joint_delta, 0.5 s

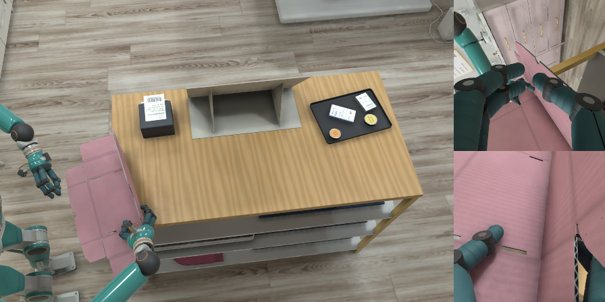R joints 66 48 -45 73 121 -68 -7, 543 -77 847, -10 84 -53, 92 28 26, 59, tips 0 -38 145, 12 38 146, -12 38 147. L joints 6 60 -22 139 84 -29 -65, 299 77 866, 28 -90 -33, 27 41 -87, 8, tips 0 12 145, 12 -13 147, -12 -12 146. Torso joints 437. Base. Camera 697 -610 2203, 14 45 -88, 96 -27 1

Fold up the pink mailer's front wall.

R493497496501492506492498t500498501i500491499m500500500 L468421485370697477219502t500502501i500500500m500498500 B500500500
